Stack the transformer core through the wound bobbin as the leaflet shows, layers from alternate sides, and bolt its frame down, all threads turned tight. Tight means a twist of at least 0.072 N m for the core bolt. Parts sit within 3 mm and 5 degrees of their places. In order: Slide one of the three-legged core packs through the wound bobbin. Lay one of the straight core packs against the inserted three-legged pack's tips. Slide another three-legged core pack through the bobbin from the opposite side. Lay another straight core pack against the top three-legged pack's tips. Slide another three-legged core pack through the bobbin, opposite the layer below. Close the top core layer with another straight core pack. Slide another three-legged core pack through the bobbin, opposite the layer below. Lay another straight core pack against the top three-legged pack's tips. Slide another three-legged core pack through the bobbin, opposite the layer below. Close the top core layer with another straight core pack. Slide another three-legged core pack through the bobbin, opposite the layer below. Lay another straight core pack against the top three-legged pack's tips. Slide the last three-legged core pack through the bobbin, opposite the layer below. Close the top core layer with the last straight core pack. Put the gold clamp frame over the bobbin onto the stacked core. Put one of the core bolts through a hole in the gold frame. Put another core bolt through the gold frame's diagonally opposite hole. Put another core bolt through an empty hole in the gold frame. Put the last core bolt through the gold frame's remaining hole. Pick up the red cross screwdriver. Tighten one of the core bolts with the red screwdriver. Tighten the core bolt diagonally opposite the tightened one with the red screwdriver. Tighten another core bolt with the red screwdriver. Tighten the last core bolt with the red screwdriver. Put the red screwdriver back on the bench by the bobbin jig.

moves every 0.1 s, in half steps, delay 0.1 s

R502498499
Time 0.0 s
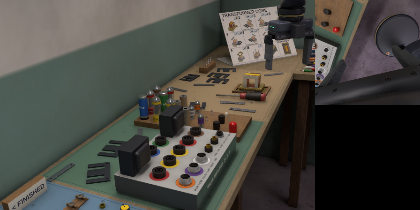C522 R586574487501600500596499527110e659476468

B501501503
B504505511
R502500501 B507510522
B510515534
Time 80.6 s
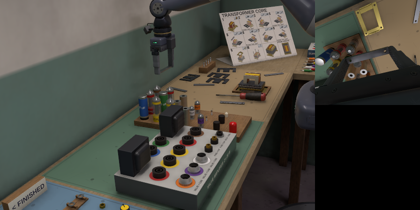C522 R500595572500600500552500586095e575506544

B510439499
R502498499 B509445500
B508451500
B507457499
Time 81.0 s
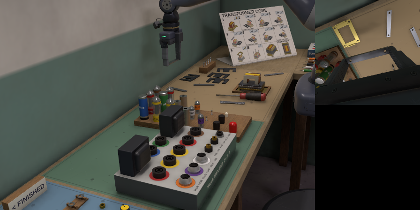C522 R510595599500600500552500586095e585506575

B506465499
B505474500
B503483500
B501492500
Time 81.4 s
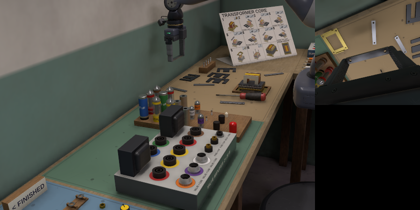C522 R513595611500600500552500586095e589506585

hold
hold
hold
hold
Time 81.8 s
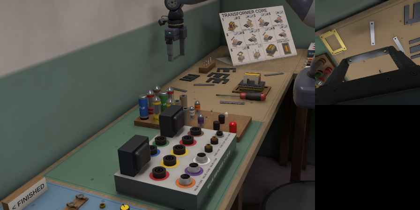C522 R514595611500600500552500586095e589506587

R504490501500498500500
R511484501500496500500
R529490500500486500500
R550502500500474500500
R578512503500458500500
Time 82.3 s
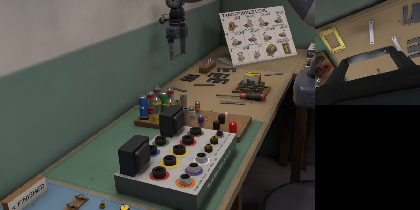C522 R516593612500600500547500588095e592504586

R599518503500446500500
R614520505500438500500
R623524503500434500500
R626526504502432499500
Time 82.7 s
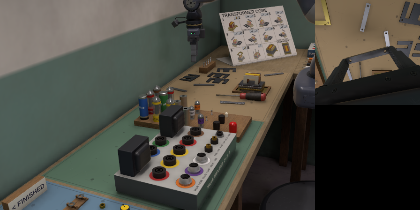C522 R539598613500600500505500600095e607491586

R628524503502430499500
R626524504500430500500
R626526504500432500500
R626526504501432498500
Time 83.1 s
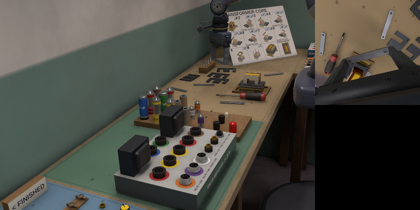C522 R563603614499600500460500592095e617484585

R621526503501432498500
R608530501502438499500
R589536498502448499500
R559552494501464498500
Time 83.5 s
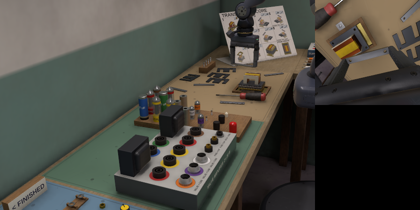C522 R591610614499600500418500558095e629480586

R528562490499480498500
R510552491
R500534494500498500500
hold
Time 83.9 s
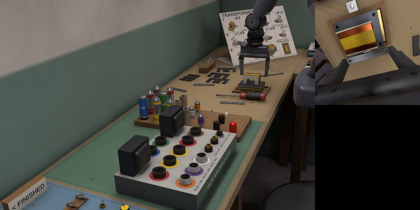C522 R597620613500600500411501547095e623484592

R500504500
hold
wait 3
R499498498
hold
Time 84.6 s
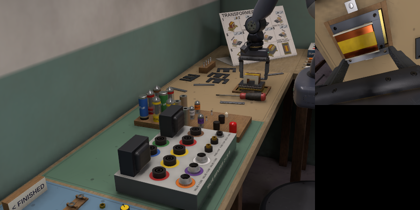C522 R597622612500600500411500546095e621485593

R500500500
R500500500
hold
hold
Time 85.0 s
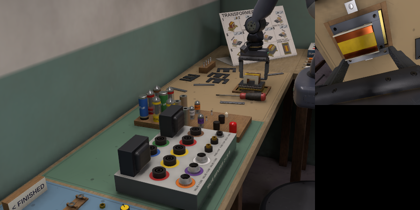C522 R596623612500600500411500546095e621485593

R501502498
R503506495
R504508493
R504508491
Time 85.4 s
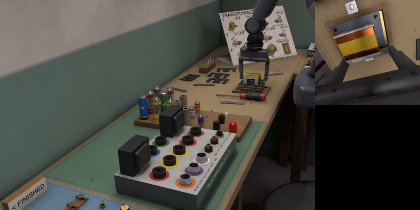C522 R597623611500600500411500546095e621485593

R500506492501500502500
hold
R501500498
hold
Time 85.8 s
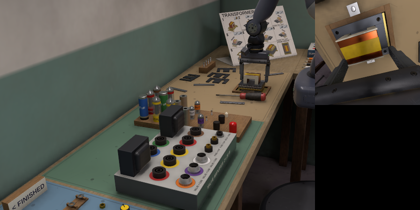C522 R597625610500600500411500546095e619486593

hold
hold
R500500500500500500515
hold
hold
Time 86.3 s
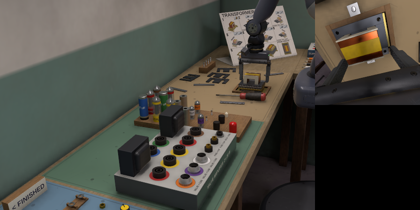C522 R597625610500600500411500546105e619486593

hold
R500492500
R502482499
R502464499
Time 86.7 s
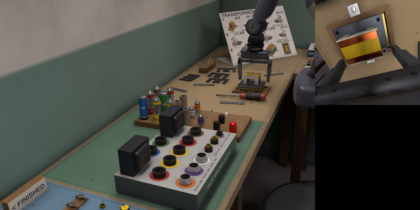C522 R597624610500600500411500546110e620486593

R501442502
R491428507
R480428516
R464448529
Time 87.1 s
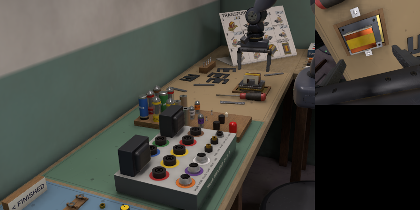C522 R595611611500600500411500546110e629480585

R450478543
R434508554
R424532563
R419546567
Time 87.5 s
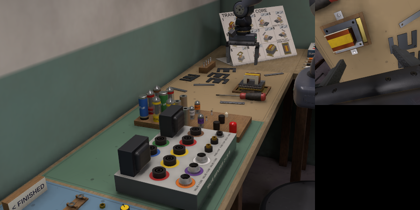C522 R583608621500600500411500546110e626481587

R419548567
R424544561
R437538551
R453530538
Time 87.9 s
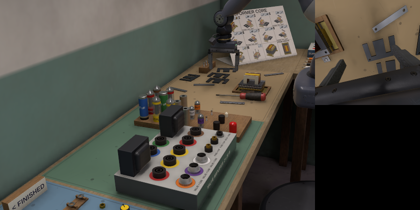C522 R566618634500600500411501546110e611493600

R470518525
R485508513
hold
hold
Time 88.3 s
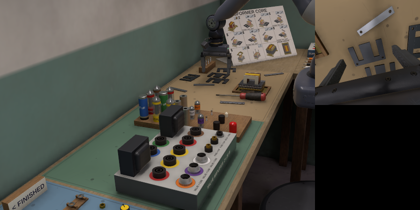C522 R560622639500600500411500546110e605500604

hold
hold
R502508501
R504520501
R506534500
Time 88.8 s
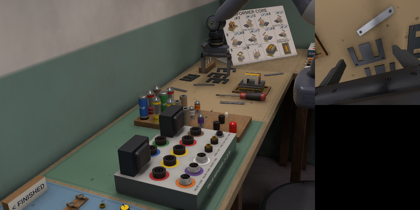C522 R560624639500600500411500546110e604501605

R508544500
R506542498
R504528499
R502516499
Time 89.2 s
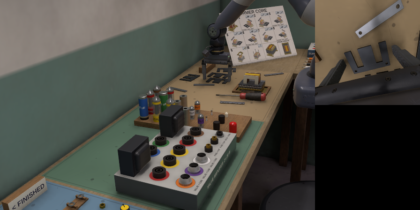C522 R561632639500600500411500546110e602505607

R502508499
R502504499500500500476
hold
hold
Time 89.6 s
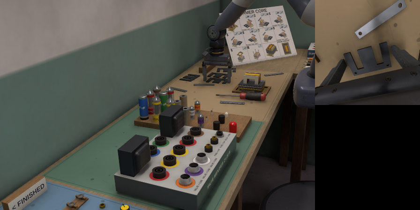C522 R561633639501600500411501546102e601506608

hold
hold
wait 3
R502490499
R503474497
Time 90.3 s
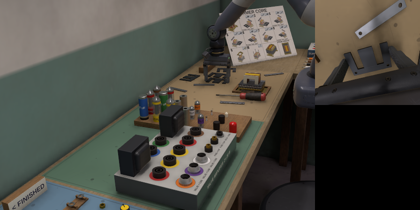C522 R561633639501600500411501546095e601506608

R514450492
R532436481
R562444464
R588460450
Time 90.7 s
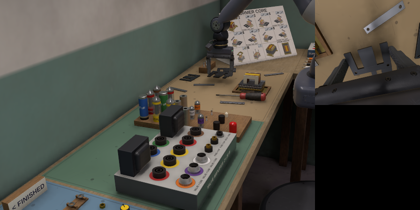C522 R568622635500600500411500546095e609496602

R605470439500498500500
R609474438
R602480440
R587488446
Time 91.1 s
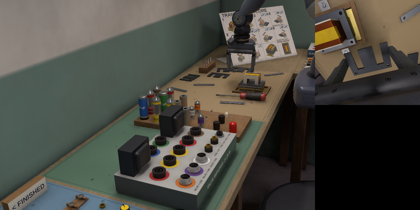C522 R588617624499600500411499546095e620487596

R558508456
R532528466
R510534476
R500530485
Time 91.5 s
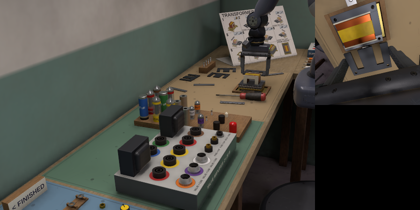C522 R599621614500600500411500546095e624484593

R498516494
hold
hold
R499498496
R495498491
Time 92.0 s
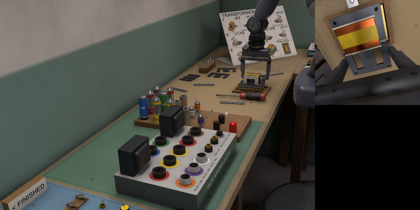C522 R599623613500600500411500546095e622485594

R492498486
R491498482
R489498474
R484498467
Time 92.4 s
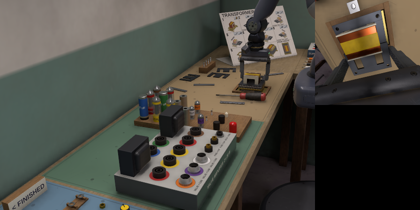C522 R597623611500600500411500546095e621485592

R482500466
R483500468
R489500476
R494500485
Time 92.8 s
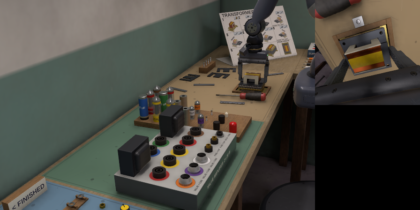C522 R593623604500600500411500546095e619485588

hold
hold
hold
hold
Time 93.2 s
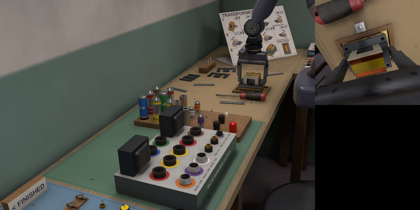C522 R592623602500600500411500546095e618485587

R502498501500502500500
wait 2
R500498500
hold
R500500500500500500515
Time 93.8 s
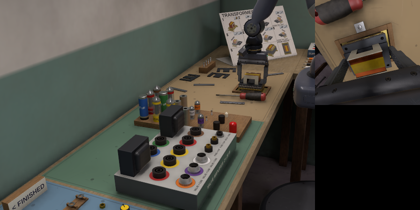C522 R592623602500600500411500546095e618485587

hold
hold
R502498501
R502496501
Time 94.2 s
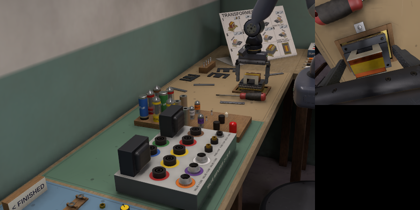C522 R592623602500600500411500546110e618485587

R502486499
R502472499
R502446499
R499422498500504500500
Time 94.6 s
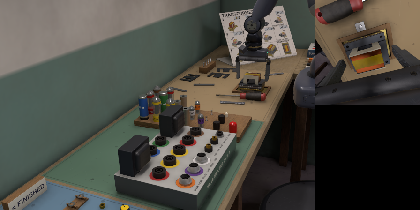C522 R593619602500600500411500546110e621483586

R493410491500518500500
R487414485500538500500
R480442474498564501500
R471476464498586501500
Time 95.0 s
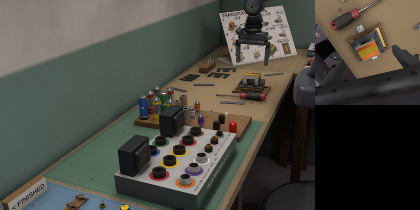C522 R591601600500600501423499564110e636476575

R464504462498598501500
R466520460498602499500
R466530460498602499500
R464534460500602500500
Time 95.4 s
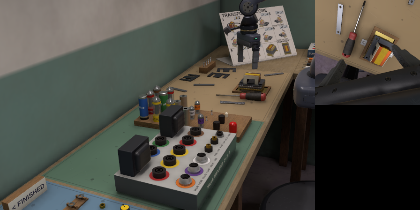C522 R582603590500600500494500600110e631477573

R466534462500602500500
R466532460499604502500
R466532460499602502500
R468534459498602501500
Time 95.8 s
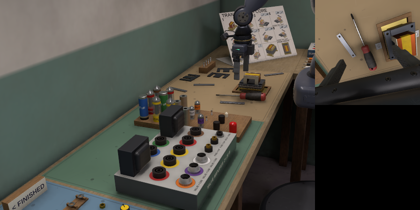C522 R576610582500600501558499582110e623480572

R466534460498604501500
R466532462498602501500
R469532463498600501500
R471530464498594501500
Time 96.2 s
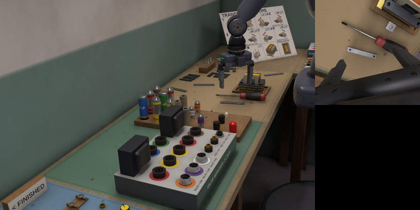C522 R568617573501600500598499519110e612484569

R478522473500572500500
R484514482500546500500
R493506491499524502500
R499500498
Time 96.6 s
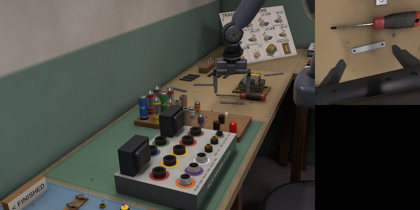C522 R564622568501600500596499472110e605489567

R502498501500500500500
hold
hold
R502508501
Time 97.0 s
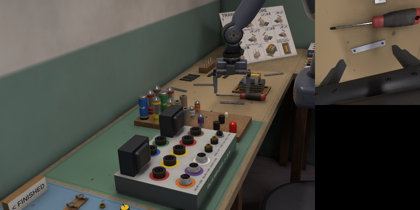C522 R564622568500600500596500471110e605489567

R505518503
R507534504500502500500
R507542504
R505540503
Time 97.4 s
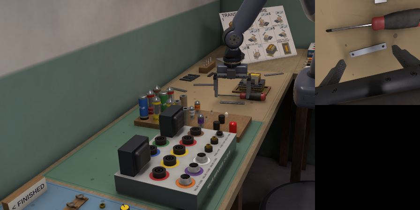C522 R565627568501600500595499470110e602491567

R502530501
R502516499
R502506499
hold
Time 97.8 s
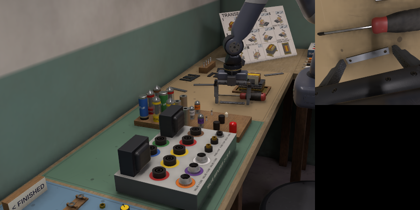C522 R565633568500600500596500470110e596495567

R502502501500500500476
hold
hold
R500502500
hold
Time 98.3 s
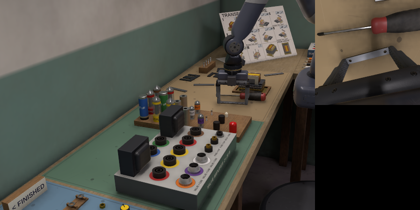C522 R565633568501600500595499470096e596495567

hold
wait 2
R500488500
R503472503
R512450511500502500500
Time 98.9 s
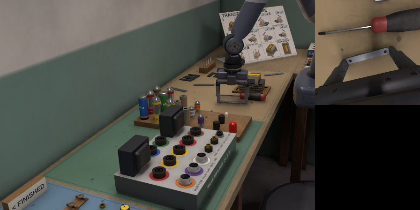C522 R565630568500600500596500470095e599493567

R525434522500506500500
R548438545500510500500
R568452566500514500500
R578466576500518500500
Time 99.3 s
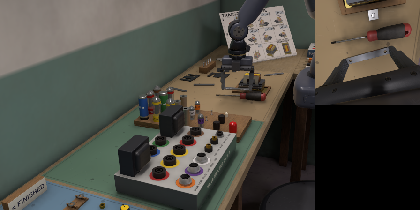C522 R574618577500600500593500464095e613484571

R575476574500518500500
R559500562502512499500
R542522546502508499500
R525530530
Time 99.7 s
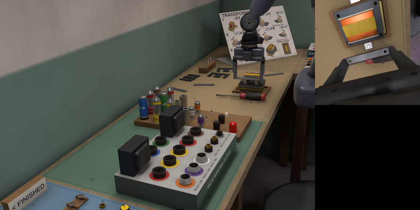C522 R586616590500600500589500455095e621481577

R511526518
R504516507
hold
hold
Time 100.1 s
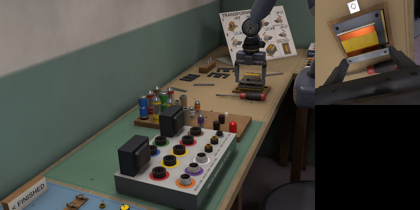C522 R588621593500600500589500454095e617484581

hold
R502502501
R504506505
R504510507
R502510506
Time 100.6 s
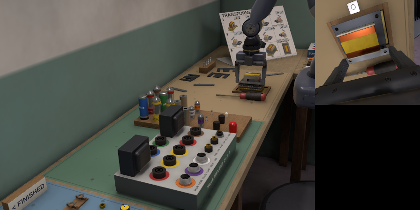C522 R588622594500600500589500454095e616484582

R502506506
R504502505
hold
hold
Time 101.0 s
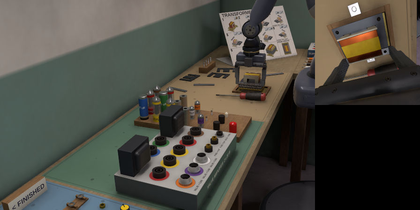C522 R589623595500600500589500454095e615485583

hold
R502498499500498500515
hold
R500500500500500500500
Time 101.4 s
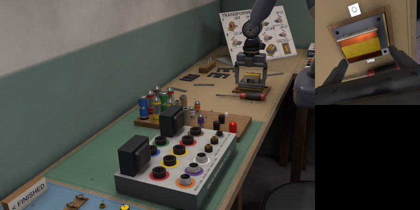C522 R589623595500600500589500455104e615485583

R501500502
R502492501
R502478499
R500456500
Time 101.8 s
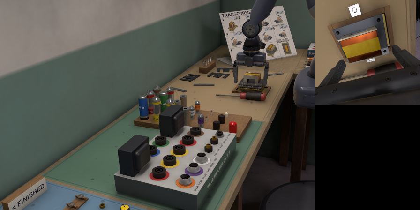C522 R589622595500600500589500455110e616484583

R495432505500496500500
R486420518500488500500
R471428535500478500500
R453454555500466500500
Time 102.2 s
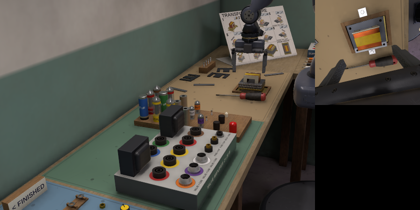C522 R585606599500600500593500463110e629478577

R434488577500454500500
R424512590500448500500
R417526596500444500500
R417530596502442499500
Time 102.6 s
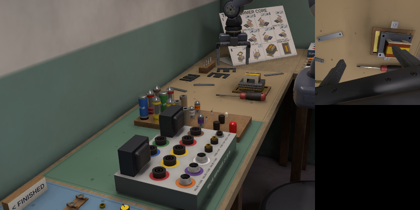C522 R569607617500600499600500499110e618485588

R418532598502440501500
R419530596501440502500
R417530596501440502500
R417530596502442501500
